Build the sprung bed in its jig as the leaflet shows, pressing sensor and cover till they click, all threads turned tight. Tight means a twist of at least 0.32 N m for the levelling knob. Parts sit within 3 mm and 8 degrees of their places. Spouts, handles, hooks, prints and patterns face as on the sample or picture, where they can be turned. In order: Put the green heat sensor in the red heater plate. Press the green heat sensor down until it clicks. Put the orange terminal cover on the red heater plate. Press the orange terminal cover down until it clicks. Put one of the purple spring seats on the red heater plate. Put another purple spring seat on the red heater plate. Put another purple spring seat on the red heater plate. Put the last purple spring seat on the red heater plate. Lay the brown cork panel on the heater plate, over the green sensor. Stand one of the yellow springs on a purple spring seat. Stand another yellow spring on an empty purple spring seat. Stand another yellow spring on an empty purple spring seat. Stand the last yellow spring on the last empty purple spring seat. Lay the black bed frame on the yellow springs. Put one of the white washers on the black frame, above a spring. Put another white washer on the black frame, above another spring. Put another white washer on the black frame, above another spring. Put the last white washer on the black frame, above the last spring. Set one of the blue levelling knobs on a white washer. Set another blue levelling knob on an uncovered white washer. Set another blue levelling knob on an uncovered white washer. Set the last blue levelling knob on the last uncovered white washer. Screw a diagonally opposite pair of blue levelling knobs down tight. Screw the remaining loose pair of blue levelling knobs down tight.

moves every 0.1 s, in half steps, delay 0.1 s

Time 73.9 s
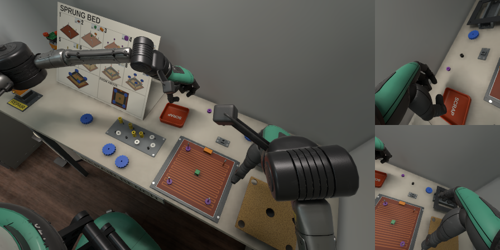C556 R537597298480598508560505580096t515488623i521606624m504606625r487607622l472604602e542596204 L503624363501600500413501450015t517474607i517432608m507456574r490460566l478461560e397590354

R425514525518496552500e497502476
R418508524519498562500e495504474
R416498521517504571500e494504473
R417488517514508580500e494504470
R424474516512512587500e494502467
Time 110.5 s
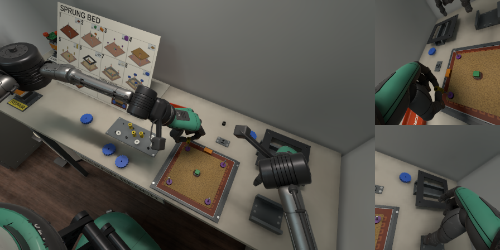C556 R562626302499600501578500563059t515497624i515597625m506543574r490540566l479539560e543586200 L509636330506600501403506476001t517466606i518444608m506456566r490459560l479460554e402590353

L500508500
L500508500
L500508500
L500506500499500501500
hold
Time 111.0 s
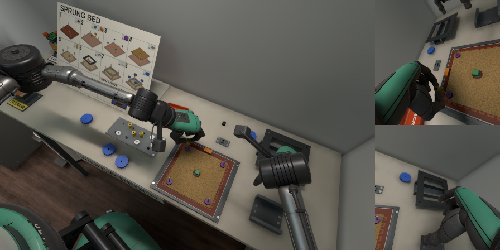C556 R562626302499600501578500563059t515497624i515597625m506543574r490540566l479539560e543586200 L509638330506600501403506476001t517466606i518444608m506456566r490459560l479460554e402591353

hold
hold
L500514500
L500530500
L499536499
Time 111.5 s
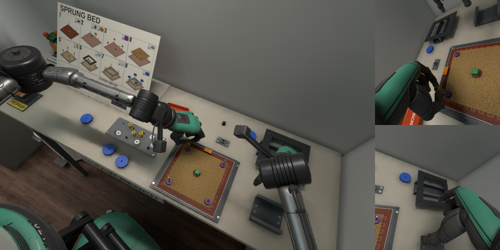C556 R562626302499600501578500563059t515497624i515597625m506543574r490540566l479539560e543586200 L509641330506600501403506476001t517466606i518444608m506456566r490459560l479460554e403592353

L500530500t501498499i501503498r500499499l500500499
L500518500t500499500i500501500l500500499
Lt500501500i500499500r500500501l500500501
Lt500502500i500499500r500501501l500500501
Lt500502500i500498499
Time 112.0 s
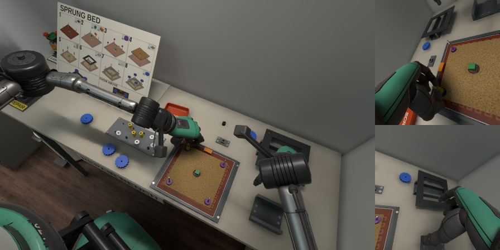C556 R562626302499600501578500563059t515497624i515597625m506543574r490540566l479539560e543586200 L509646330506600501403506476003t517467607i518442609m506456566r490459560l478460554e403595353

Lt500503500i500498499
Lt500506501i499493500m500500501r500500501
Lt500504500i499493500m500500504r500500502l501501502
Lm500500506r500500504l501502503
Lm500500505r500500504
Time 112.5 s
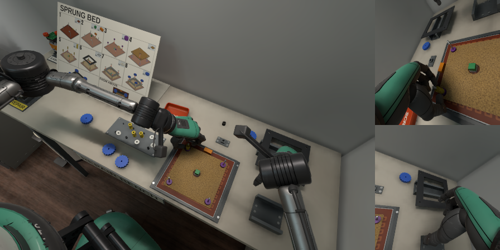C556 R562626302499600501578500563059t515497624i515597625m506543574r490540566l479539560e543586200 L509646330506600501403506476012t517473607i518435608m506457569r490460562l478460556e402595353

L499498501t500499500m500500504r500500502l500500502
L497484500r500500502
L493468501l500500501
L467466511501496501500l501500501e470478509
L437476523500492503500e440480512
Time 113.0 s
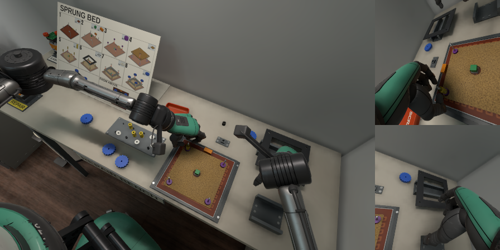C556 R562626302499600501578500563059t515497624i515597625m506543574r490540566l479539560e543586200 L508642331506600501403506476012t517472607i518434608m506457574r490460566l478461559e402594353

L414488534500492503500e417488511
L404494537500492503500e406494505
L401500537498490504500e401494499
L404498537498490504500e404490491
L402500536498490504500
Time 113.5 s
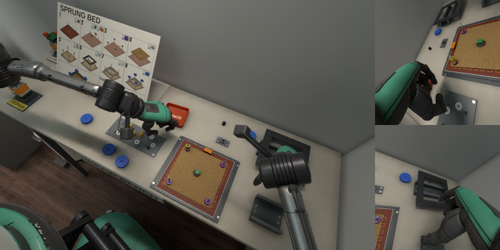C556 R562626303499600501578500563059t515497624i515597625m506543574r490540566l479539560e543586200 L485640340503600501405504468012t517472607i518434608m506457574r490460566l479461559e380590355

L404500537500490503500
L407504535498492504500
L417506531498492504500
L443510523
L467514514499496501500
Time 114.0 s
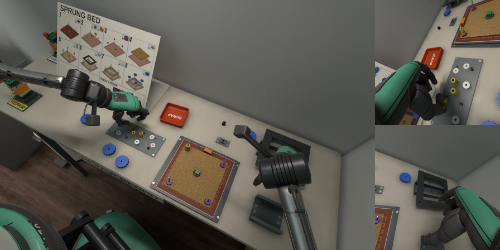C556 R562626302499600501578500563059t515497624i515597625m506543574r490540566l479539560e543586200 L461641349501600501408501460012t517472607i518434608m506457574r490460566l479461559e355589348

L486512505
hold
L500500500
hold
L500500500
L500506500
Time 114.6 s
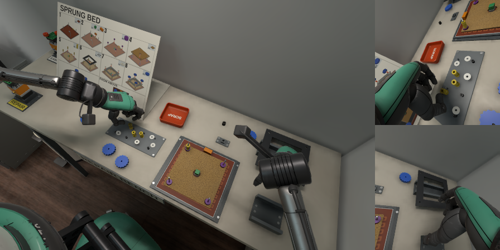C556 R562626302499600501578500563059t515497624i515597625m506543574r490540566l479539560e543586200 L458642350501600500409501459012t517472607i518434608m506457574r490460566l479461559e351589346

L500516500
L500524500
L500526503
L499522501
L500514500
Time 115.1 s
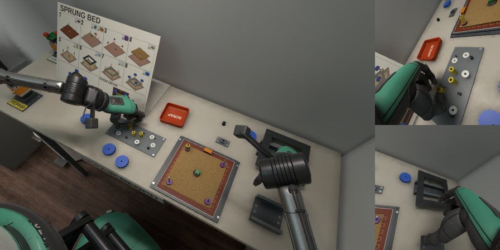C556 R562626302499600501578500563059t515497624i515597625m506543574r490540566l479539560e543586200 L458648351500600500409500459012t517472607i518434608m506457574r490460566l479461559e351590346

hold
hold
L500500500t500497500i500503500
Lt500495500i500505500
hold
Li501505500
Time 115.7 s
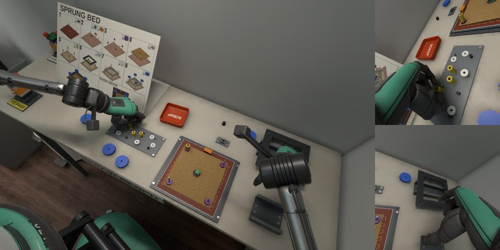C556 R562626302499600501578500563059t515497624i515597625m506543574r490540566l479539560e543586200 L458649351501600500409501459008t517470607i518436608m506457574r490460566l479461559e351591346

Li501505500
Lt500499500i501505500
Lt500498500i500505500
Lt500500499i500501499
Lt500499498i500502498m500500498r500500498l500500499
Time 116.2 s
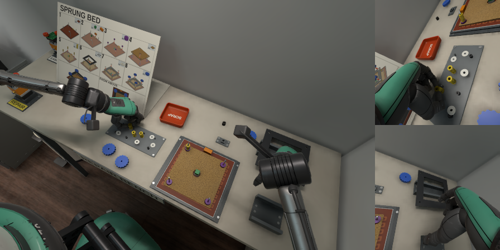C556 R562626302499600501578500563059t515497624i515597625m506543574r490540566l479539560e543586200 L458649351501600500409501459002t517467607i519443609m506457574r490460566l479461559e351591346

Lm500500497r500500497l500500498
Lt500497499i500503499m500500497l500500497
Lm500500497r500500497
Lm500500497r500500497l500499498
Lm500500497
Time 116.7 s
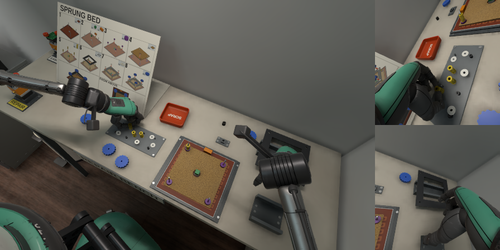C556 R562626302499600501578500563059t515497624i515597625m506543574r490540566l479539560e543586200 L458649351501600500409501459002t517466606i518443608m506457570r490460562l479461556e351591346

Lt501497499r500499498l500499498
L500496500m500499498
L500484500
L500466497
L510446485500502500500
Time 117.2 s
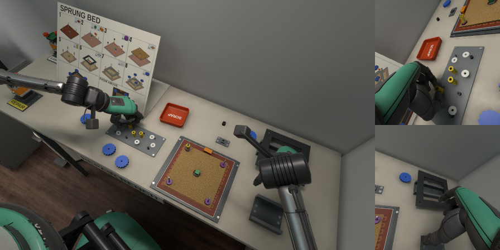C556 R562626302499600501578500563059t515497624i515597625m506543574r490540566l479539560e543586200 L458647351501600500409501459002t518466606i518443608m506456567r490459560l478460554e351590346

L524436470500504500500e521480514
L542452448501506499500
L555476430501508499500
L562494420500508497500
R500500500 L563498417500508497500
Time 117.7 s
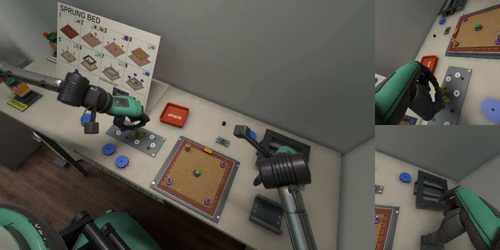C556 R562626302499600501578500563059t515497624i515597625m506543574r490540566l479539560e543586200 L468636338502600501407502464002t518466606i518443608m506456567r490459560l478460554e359588351

L563500417500508497500
L561500419500508497500e596502515
L562500420500508497500t500497499i501504498r500499499
L562498420500510497500
L558500424500508497500
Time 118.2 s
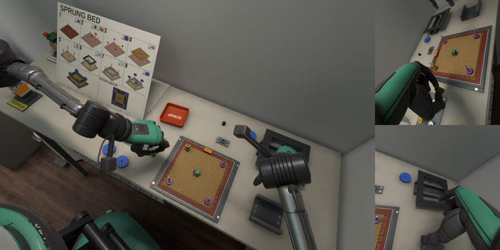C556 R562626302499600501578500563059t515497624i515597625m506543574r490540566l479539560e543586200 L484636316504600501404504471002t518466606i519443608m506456567r490458559l478460554e384589355

L551500431500508497500
L539500448e561500490
L525498466499504499500e543496490
L512498483
hold
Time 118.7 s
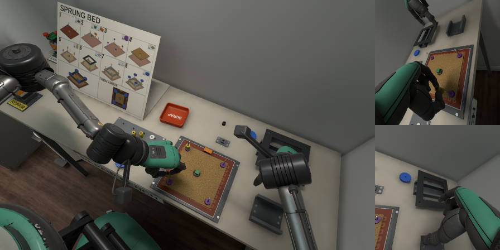C556 R562626302499600501578500563059t515497624i515597625m506543574r490540566l479539560e543586200 L495636302505600500403505476002t518466606i519443608m506456567r490458559l478460554e404590353

hold
hold
hold
L500502500
L501504501500500503500
L501506501
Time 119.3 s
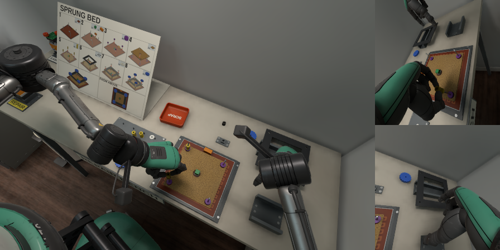C556 R562626302499600501578500563059t515497624i515597625m506543574r490540566l479539560e543586200 L495636302505600500403505476002t518466606i519443608m506456567r490458559l478460554e404591353

L500506500
L499508499
L499508499
hold
hold
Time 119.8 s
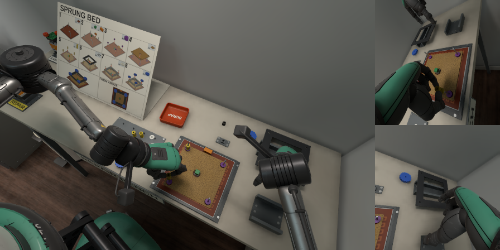C556 R562626302499600501578500563059t515497624i515597625m506543574r490540566l479539560e543586200 L495638302504600500403504476002t518466606i519443608m506456567r490458559l478460554e405592353

hold
L500516500
L500530500
L500536500
L500532500t500498499i500503499
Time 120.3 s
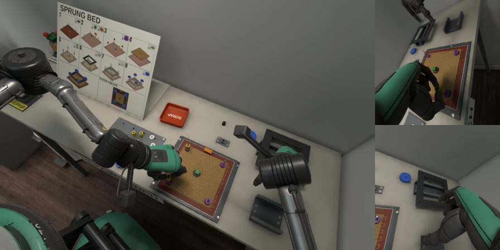C556 R562626302499600501578500563059t515497624i515597625m506543574r490540566l479539560e543586200 L496642302504600500403504476002t518466606i519443608m506456567r490458559l478460554e405593353

L500520500t500499500i500501500
Lt500501500i500499500
Lt500502500
Lt500502500i500498499
Lt500503500i500497499
